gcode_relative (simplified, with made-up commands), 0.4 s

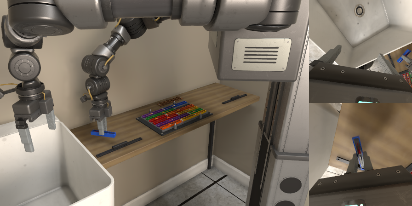R 552 -152 54, 0 0 -100, -12 -99 0, 17. L 608 177 225, 0 0 -100, 0 -100 0, 110. Base. Camera 200 752 597, 13 -91 -41, -99 -13 -2

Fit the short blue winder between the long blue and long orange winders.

T1 G91 G1 X-55.1 Y-63.4 Z4.1 A0.3 B0.2 C-21.9 S10.4
